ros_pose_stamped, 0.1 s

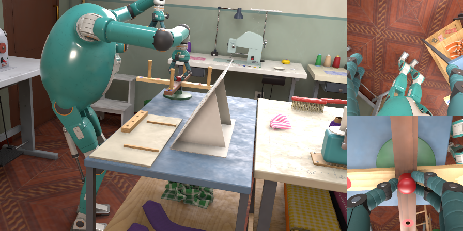R 461 -87 917, 0 0 -100, -96 28 0, 17, tips 0 -17 144, 12 17 146, -12 18 145. L 352 328 1077, 0 1 -100, 59 -81 -1, 126, tips 0 75 145, 12 -74 147, -12 -74 147. Base. Camera 280 -1950 1325, 9 95 -31, 100 -7 7
right_pose: {position: {x: 0.4610, y: -0.0866, z: 0.9170}, orientation: {x: 0.600, y: -0.800, z: 0.000, w: 0.001}}
right_gripper: {position: 0.0175}
right_thumb: {thumb_x: 0.0000, thumb_y: -0.0172, thumb_z: 0.1440}
right_index: {index_x: 0.0115, index_y: 0.0171, index_z: 0.1456}
right_middle: {middle_x: -0.0115, middle_y: 0.0176, middle_z: 0.1455}
left_pose: {position: {x: 0.3523, y: 0.3277, z: 1.0766}, orientation: {x: -0.951, y: -0.309, z: -0.001, w: 0.003}}
left_gripper: {position: 0.1261}
left_thumb: {thumb_x: 0.0000, thumb_y: 0.0751, thumb_z: 0.1455}
left_index: {index_x: 0.0115, index_y: -0.0740, index_z: 0.1466}
left_middle: {middle_x: -0.0115, middle_y: -0.0740, middle_z: 0.1466}
base: {forward: 0.0000, left: 0.0000, turn_left: 0.000}

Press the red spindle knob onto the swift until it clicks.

right_pose: {position: {x: 0.4605, y: -0.0866, z: 0.9058}, orientation: {x: 0.601, y: -0.800, z: -0.001, w: 0.005}}
right_gripper: {position: 0.0016}
right_thumb: {thumb_x: 0.0000, thumb_y: 0.0018, thumb_z: 0.1360}
right_index: {index_x: 0.0115, index_y: 0.0051, index_z: 0.1416}
right_middle: {middle_x: -0.0115, middle_y: 0.0016, middle_z: 0.1395}
left_pose: {position: {x: 0.3532, y: 0.3279, z: 1.0764}, orientation: {x: -0.951, y: -0.309, z: 0.000, w: 0.003}}
base: {forward: 0.0000, left: 0.0001, turn_left: 0.000}
